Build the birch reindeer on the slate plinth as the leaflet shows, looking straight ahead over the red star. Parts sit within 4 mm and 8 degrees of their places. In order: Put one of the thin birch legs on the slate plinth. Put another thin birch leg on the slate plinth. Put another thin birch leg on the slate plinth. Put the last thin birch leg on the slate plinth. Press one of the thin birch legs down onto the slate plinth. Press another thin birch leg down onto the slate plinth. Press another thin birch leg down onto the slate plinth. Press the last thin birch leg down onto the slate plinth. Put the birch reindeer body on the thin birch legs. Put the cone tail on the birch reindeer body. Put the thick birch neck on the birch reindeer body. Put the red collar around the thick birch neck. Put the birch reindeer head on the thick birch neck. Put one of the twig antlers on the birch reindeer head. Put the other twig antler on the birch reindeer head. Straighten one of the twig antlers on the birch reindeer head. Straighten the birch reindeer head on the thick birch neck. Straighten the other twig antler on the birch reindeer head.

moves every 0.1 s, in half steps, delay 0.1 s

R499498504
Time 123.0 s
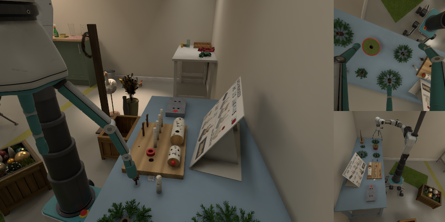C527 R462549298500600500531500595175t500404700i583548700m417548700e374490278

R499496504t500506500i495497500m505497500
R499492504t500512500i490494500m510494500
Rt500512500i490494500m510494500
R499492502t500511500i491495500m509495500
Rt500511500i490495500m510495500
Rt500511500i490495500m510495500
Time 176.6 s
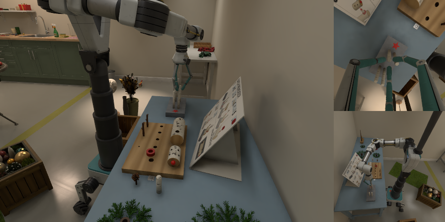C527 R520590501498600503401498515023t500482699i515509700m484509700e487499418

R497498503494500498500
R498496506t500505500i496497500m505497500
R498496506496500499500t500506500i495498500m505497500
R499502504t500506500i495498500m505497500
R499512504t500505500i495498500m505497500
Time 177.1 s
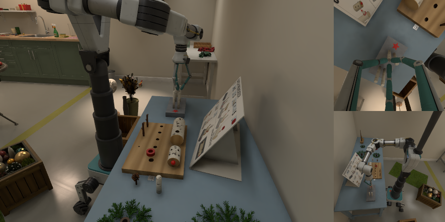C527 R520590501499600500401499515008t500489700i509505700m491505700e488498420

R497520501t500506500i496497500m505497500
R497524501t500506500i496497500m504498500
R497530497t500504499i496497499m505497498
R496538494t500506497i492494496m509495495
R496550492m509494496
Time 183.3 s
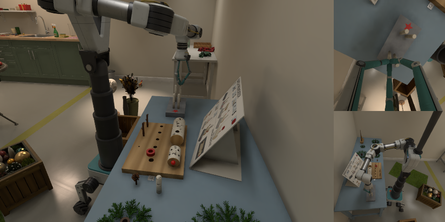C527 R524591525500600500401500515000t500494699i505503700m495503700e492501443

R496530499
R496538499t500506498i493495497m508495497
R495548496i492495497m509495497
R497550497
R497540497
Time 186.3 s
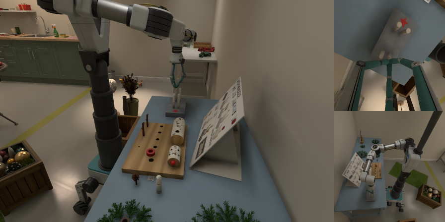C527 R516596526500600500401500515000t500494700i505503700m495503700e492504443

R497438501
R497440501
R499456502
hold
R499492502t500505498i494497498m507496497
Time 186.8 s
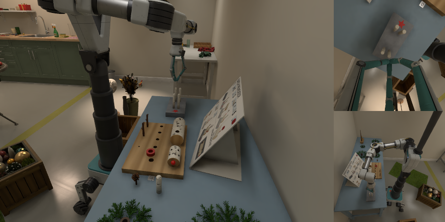C527 R516585526500600500401500515000t500494700i505503700m495503700e493499441

hold
hold
R497494489t500500499i498499498m502499498
R497490470t500480502i516509501m484509501
R495492437t500463502i535520501m465520501
R493500412t500456500i540523500m460523500
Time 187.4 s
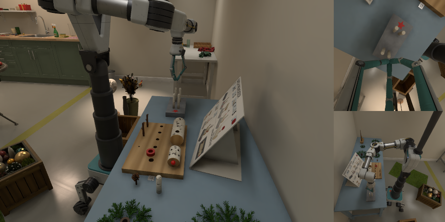C527 R516584524500600500401500515005t500490700i507504699m493504700e493498440

R492510386t500471498
R490516375
R489522369
R488524366
R490526367
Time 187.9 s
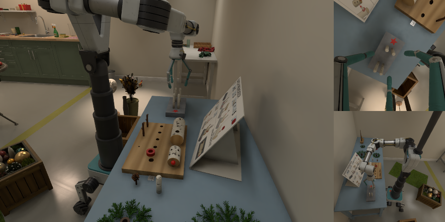C527 R515586502500600500401500515095t500446699i547527699m453527700e488497419

R490526367
R489528369e441496397
R489528369
R491526369
R491528369
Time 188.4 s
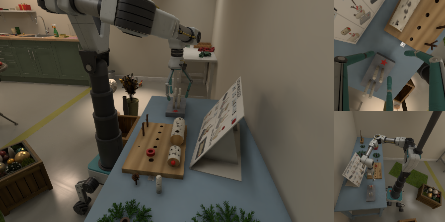C527 R513592474500600500401500515096t500446699i547527699m453527700e476497396

R489528369
R489530370
R490532375
R492534386
R493534410
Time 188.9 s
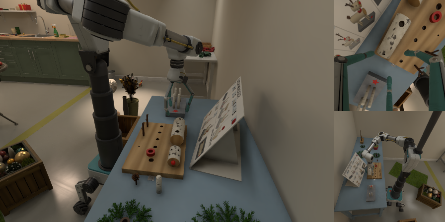C527 R511598446500600500401500515096t500446699i547527699m453527700e461498379

R496532440
R497522470
R499510489
hold
hold
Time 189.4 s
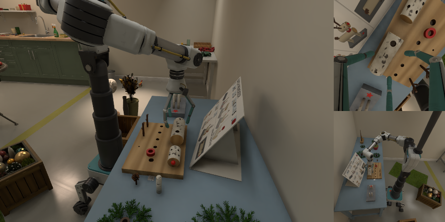C527 R511604433500600500401500515096t500446699i547527699m453527700e454500374

hold
hold
hold
R501496504
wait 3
R499522502e501506503
R499548502
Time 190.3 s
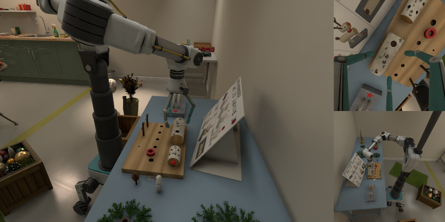C527 R511604433500600500401500515096t500446699i547527699m453527700e454499374

R497568503
R497568503
R497548503
R499524502
hold
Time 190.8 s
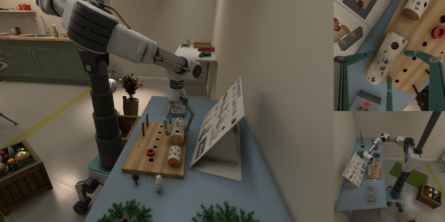C527 R511615433499600500401499516096t500446699i547527699m453527700e455505376

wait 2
Rt500503500i497499500m502499500
Rt500505500i495497500m504498500
Rt500505500
Rt500505500i496497500m504497500
Rt500505500i496497500m504497500
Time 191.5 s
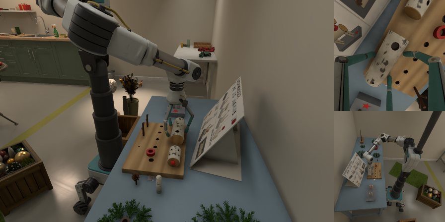C527 R511616433500600500401500515087t500450699i543525699m456525700e455505376

Rt500501500i496498500m504497500
Rt500499500i496498500m504498500
Ri496498500m505498500
Ri496498500m505498500
Ri496498500m504497500
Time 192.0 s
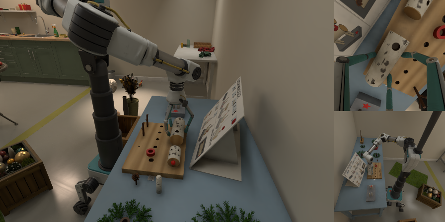C527 R511616433500600500401500515078t500452699i538522699m462522700e455505376

Ri496497500m504497500
Ri496497500m504497500
Ri496497500m500499500
Ri496497500m499500500
Ri496497500
Ri496497500
Rt500501500i500499500
Rt500509499i491494498m510494498
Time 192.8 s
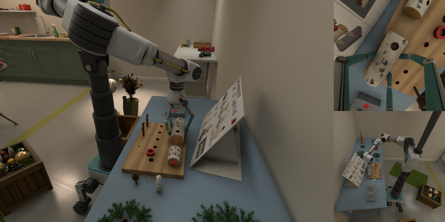C527 R511616433500600500401500515070t500450700i530518700m466520700e455505376

Rt500517498i482488495m521488495
Rt500524496i474483491m527484492
Rt500524496i481484493m518485494
Rt500529495i487482495m510484496
R499494502t500526496i485484494m514485495
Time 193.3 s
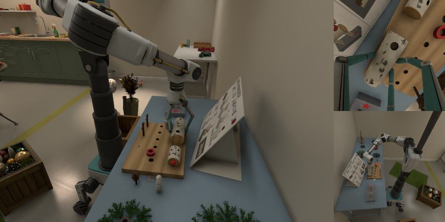C527 R511617433500600500401500515051t500452699i516517696m483517696e455505376

R499480504
R499462508
R501440530i490483495m509485495
R501428557
R501424589i492482495m508484495
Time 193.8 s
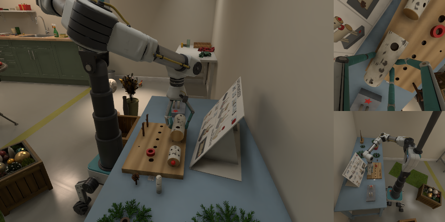C527 R511611435500600500401500516047t500452699i512517696m487517696e455503376

R504426613e556474541
R504430625e566476555
R504434632i492481495m507484496
R503440635
R505444636
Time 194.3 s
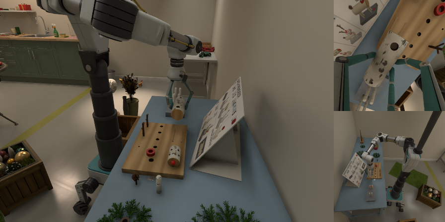C527 R512597458500600500401500515047t500452699i512517696m487516696e467498385

R504446638i493480495m507483496
R504446638
R504448638m506482496
R504452638503500499500
R504460640i494479495
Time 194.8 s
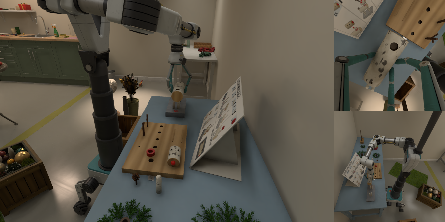C527 R513586486499600500401500515047t500451699i512516696m487516696e481496404

R503472635
R503492621e536504604
R503514597m505482496e525510586
R501534563
R499542535
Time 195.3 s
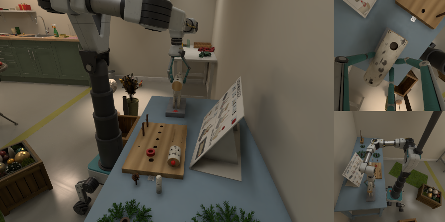C527 R514584511499600500401499515047t500450699i512515696m487515696e490496425

R498532514i495480496m504482496
hold
hold
R499498502
hold
Ri496479495m503483496
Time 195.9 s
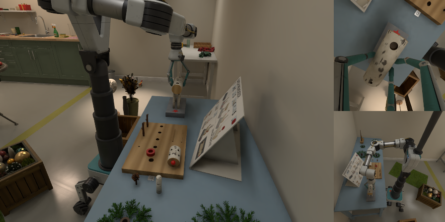C527 R515589514500600501401500515047t500450699i512515696m487515696e491500430

R497500501498500499500
R493502502497498497500
R491506501497498495500
R491508501
R496512501i497479496m502483497
R497512501
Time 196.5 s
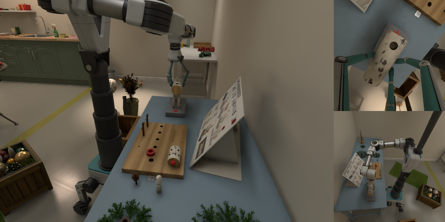C527 R514590514502600500401502514047t500450699i513514696m487514696e491500430

R499512502
R499512504
R499514502
R499514504i497479496m501482497
R499514504
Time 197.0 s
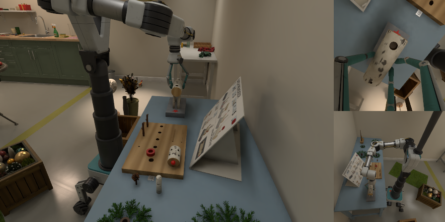C527 R514593514502600500401502515047t500450699i513514696m486514696e490501430

R499512504
R499512504
R499512504
hold
hold
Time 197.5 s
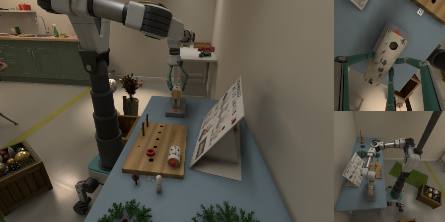C527 R514597514502600500401502515047t500450699i513514697m486514696e490503431

Ri498480496m500481497
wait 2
R499498504t500516498i497492498m502493498
Rt500502500i500499500m500499500
Rt500499500i501500500m499500500
Rt500498500i502500500m498500500
Rt500498500i502500500m497500500
Rt500498500i503500500m497501500
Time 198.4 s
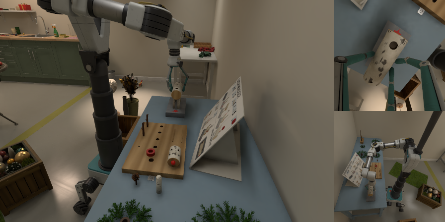C527 R514597514502600500401502515051t500447699i514516697m486516696e490503431

Rt500493500i514504501m485505501
Rt500488500i530511502m474510502
Ri530512502m473510502
Rt500496500i518507501
Rt500502501m493502501
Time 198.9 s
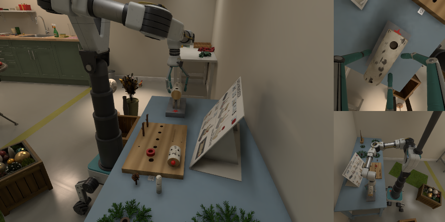C527 R514597514502600500401502514093t500435699i541525699m461525699e490503431

Rt500504500
Rt500505500
Rt500504500m499500500
Rt500504500
Rt500504500
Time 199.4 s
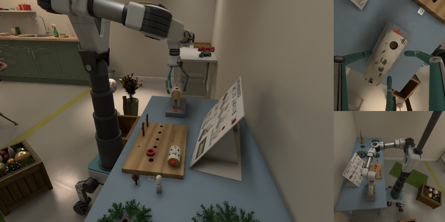C527 R514597514502600500401502515099t500440699i547527699m454527699e490503431

Rt500505500
hold
hold
hold
R499490502
R497472501
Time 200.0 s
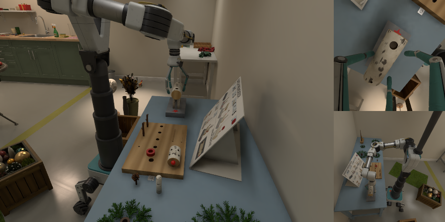C527 R514597514502600500401502515095t500446699i547527699m453527699e490503431

R497452501
R496440499
R493442483500502500500
R486452458502504501500
R478466424504508501500
